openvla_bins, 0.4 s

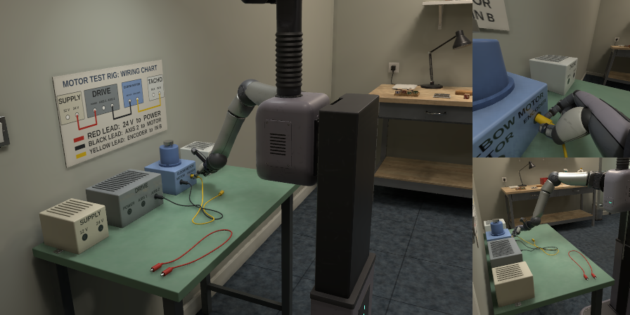R -165 73 1813, -68 59 44, 33 -29 90, 3, tips 11 28 104, 13 50 105, 6 38 52, -9 36 47. Base. Camera 660, -3 -95 -30

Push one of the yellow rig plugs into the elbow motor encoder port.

128 128 128 128 128 128 32 127 118 130 127 138 130 128 128 128 128 128 128 128 128 128
